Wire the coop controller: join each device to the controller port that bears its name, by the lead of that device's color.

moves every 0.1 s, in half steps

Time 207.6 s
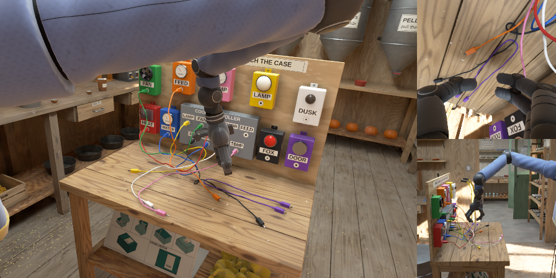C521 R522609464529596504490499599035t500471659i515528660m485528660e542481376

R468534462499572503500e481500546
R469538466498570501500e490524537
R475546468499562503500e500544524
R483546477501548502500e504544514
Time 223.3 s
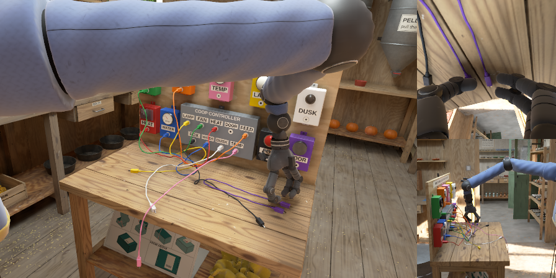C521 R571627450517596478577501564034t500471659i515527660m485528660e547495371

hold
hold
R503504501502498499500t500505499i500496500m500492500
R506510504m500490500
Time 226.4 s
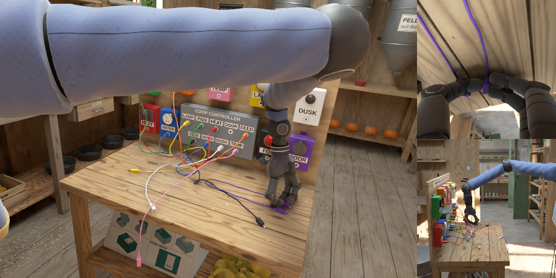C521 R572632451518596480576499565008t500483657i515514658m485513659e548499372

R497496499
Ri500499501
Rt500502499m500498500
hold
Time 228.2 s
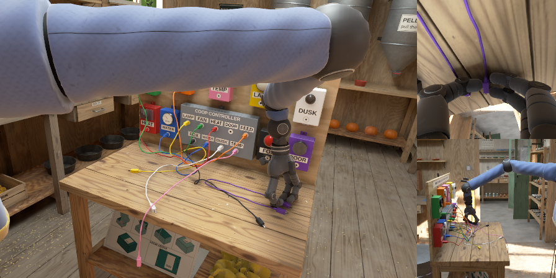C521 R572632451518596480576499565012t500481657i515515659m485516660e547499372

Ri500501500
hold
hold
R496506495t500504501i500497501m500495500
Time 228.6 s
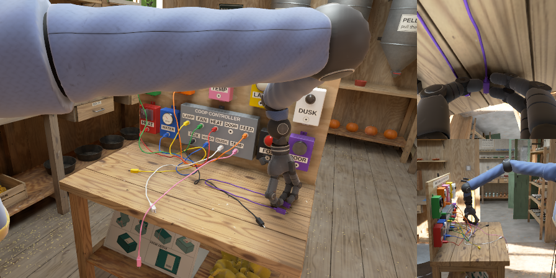C521 R572632451518596480576499565011t500482657i515516659m485516660e547499372

R495514494
R495512494t500499501m500501500
R495512494498500501500i500498503m500501500
Ri500498503
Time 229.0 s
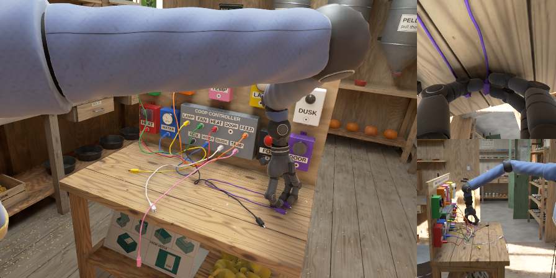C521 R572632451518596481576499565010t500482658i515513657m485516660e548499371

hold
Ri500498503
hold
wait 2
Rt500504499i500500502m500497499
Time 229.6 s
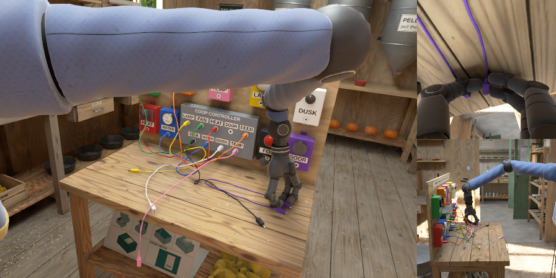C521 R572633451518597481576499564010t500482658i515512657m485516660e548500371

Rt500511495i500495499m500491496
Rt500517490i500490496m500486493
Rt500517489i500488495m500485492
Ri500488496
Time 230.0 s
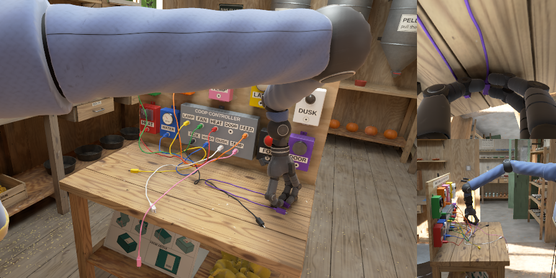C521 R572633451518597481576499565005t500486657i515512656m485514659e548500371

hold
Rm500485492
Rt500517489i500487496
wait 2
R497490497496498500500
R495470498496494500500
R489446505498484501500t500516490m500485493
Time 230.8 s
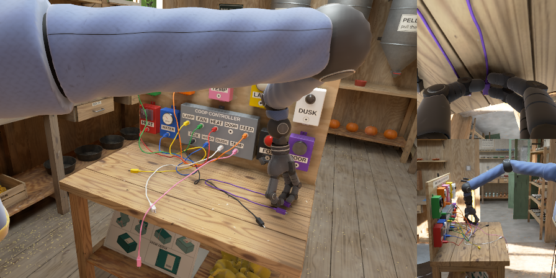C521 R572630450518596480575500566005t500486658i515511658m485514659e548498371

R478426510500474500500t500514492i500491496m500488494e498460490
R462416517500458500500t500513493m500488495e494446492
R448414525500444500500t500513492i500491496
R440420531498438501500t500514492i500490496m500487494
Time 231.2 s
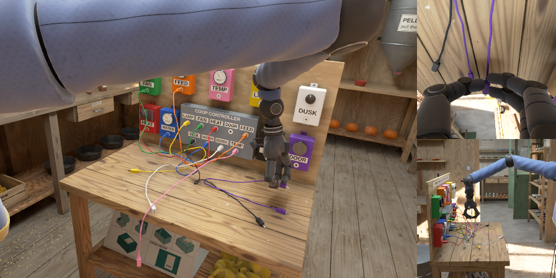C521 R566616454522596485556500583005t500485658i515511658m485514660e547486367

R436430533498436501500t500516490i500488494m500485492
R432438535498434501500t500518488i500487493m500484491e492458492
R430442535498434501500t500519487i500486492m500483490e492462492
R429448536501434502500i500486493e491466495
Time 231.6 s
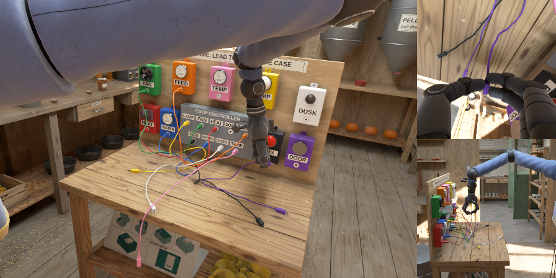C521 R551600462527596499502501600004t500486659i515510658m485514660e545476365

R429456536501434502500e493474494
R425462538501434502500
R421470540499434503500
R422480541498434501500
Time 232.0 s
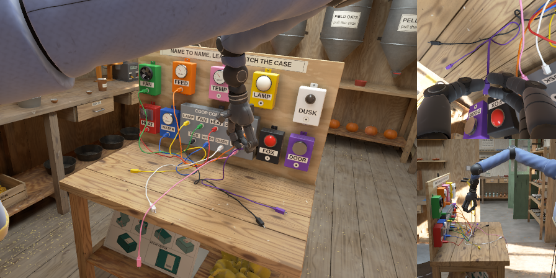C521 R534592471523597511452501588004t500485659i515510659m485514660e543471365

R423488548501436502500e493494518
R433494561501436502500e490494526
R448500574501436502500e488506538
R473508578501448502500e490516542
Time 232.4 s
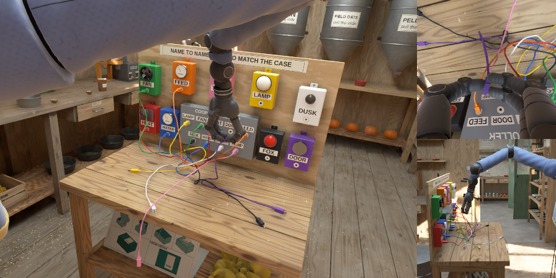C521 R520591485514597520416501554004t500485659i515510659m485514660e540469372

R500510572503466501500e491516539
R511508554503480501500
R511506535502488499500
R506500517t500518488i500487493m500484491
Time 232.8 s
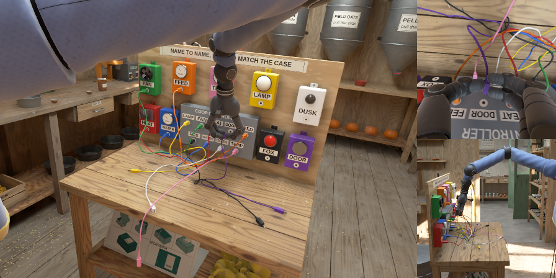C521 R521594497510597522407501537004t500485659i515510659m485514660e538471379

Rt500515491i500490495m500487493
Rt500514491
hold
R501498502
